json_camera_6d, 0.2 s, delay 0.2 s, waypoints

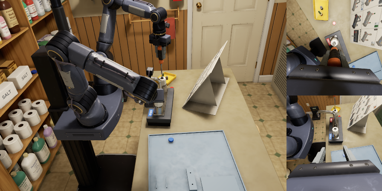R 37 19 1001, 14 18 98, 99 -3 -13, 58. L 98 -221 1311, 10 82 57, 79 29 -55, 29. Base. Camera 867, -10 -82 -57
{"right": {"position": [0.037, 0.019, 1.001], "rotation": [-0.004, -0.984, 0.177, 0.991, -0.028, -0.134], "gripper": 0.058}, "left": {"position": [0.098, -0.221, 1.311], "rotation": [0.611, -0.497, 0.617, 0.786, 0.286, -0.548], "gripper": 0.029}, "base": [0.000, 0.000, 0.000]}

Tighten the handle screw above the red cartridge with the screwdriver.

{"right": {"position": [0.037, 0.020, 1.000], "rotation": [-0.005, -0.985, 0.173, 0.991, -0.028, -0.129], "gripper": 0.058}, "left": {"position": [0.097, -0.221, 1.311], "rotation": [0.136, -0.573, 0.808, 0.986, -0.001, -0.167], "gripper": 0.000}, "base": [0.000, 0.000, 0.000]}
